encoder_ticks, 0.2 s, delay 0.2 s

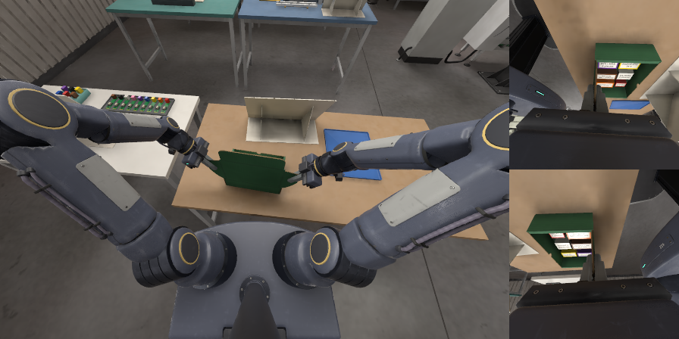R joints 13 18 2 131 29 32 59, 337 -144 179, 9 57 -82, -99 12 -2, 2. L joints 13 29 3 110 14 52 56, 394 165 180, -12 -56 -82, 97 -24 2, 2. Torso joints 579. Base. Head 0 60. Camera 37 0 776, 50 0 -87, 0 -100 0
2201,2251,2068,3543,2374,2412,2721,2,2201,2376,2079,3300,2212,2638,2682,2,579,0,0,2048,2049,2733

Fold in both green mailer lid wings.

2159,2358,2085,3363,2182,2629,2657,0,2137,2486,2107,3135,2068,2830,2568,0,579,0,0,2048,2049,2732
